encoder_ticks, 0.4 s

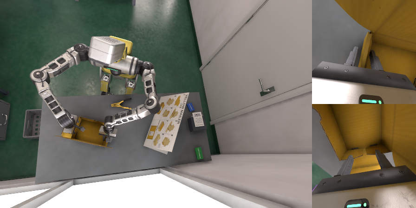R joints 102 31 -101 81 -79 87 -41, 513 -151 85, 1 0 -100, 100 1 1, 66. L joints 109 19 -122 93 79 -56 79, 550 70 36, 47 -1 -88, -2 -100 0, 36. Torso joints 355. Base. Camera 630 198 1268, -32 12 -94, -18 96 19
3211,2397,904,2972,1147,3040,1576,66,3294,2262,662,3105,2943,1412,2947,36,355,0,0,2048

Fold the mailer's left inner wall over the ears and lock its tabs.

3201,2393,900,2964,1146,3035,1570,66,3295,2211,653,3065,2953,1359,2918,23,355,0,0,2048
